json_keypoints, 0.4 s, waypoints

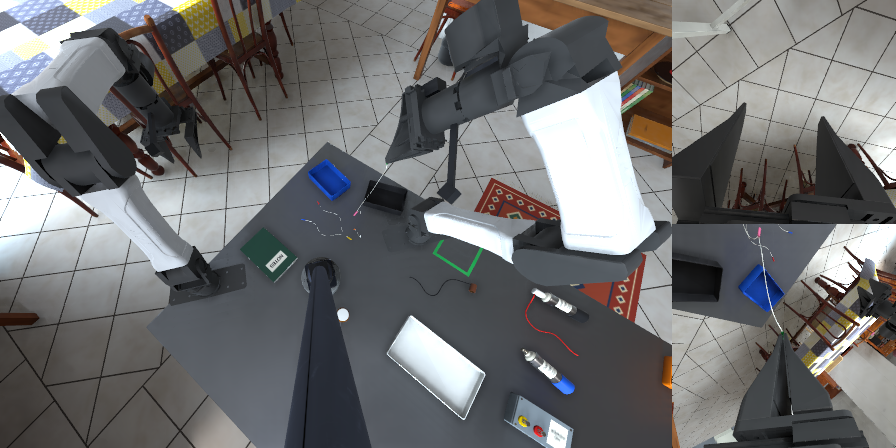R 150 -187 264, 40 52 -76, -14 85 51, 2. L 399 297 116, -3 -5 -100, 5 100 -5, 75. Camera -104 -14 621, 38 -9 -92, -24 -97 0
{"right": {"points": [101.6, -249.1, 354.9, 151.4, -196.5, 258.7, 148.4, -178.0, 269.6]}, "left": {"points": [402.8, 302.2, 236.1, 401.4, 344.2, 114.1, 396.7, 249.4, 118.5]}}

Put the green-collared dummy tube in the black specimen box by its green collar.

{"right": {"points": [102.6, -267.1, 334.8, 159.5, -225.5, 237.2, 157.3, -207.5, 245.6]}, "left": {"points": [402.8, 302.0, 236.1, 401.4, 343.9, 114.1, 396.6, 249.2, 118.5]}}
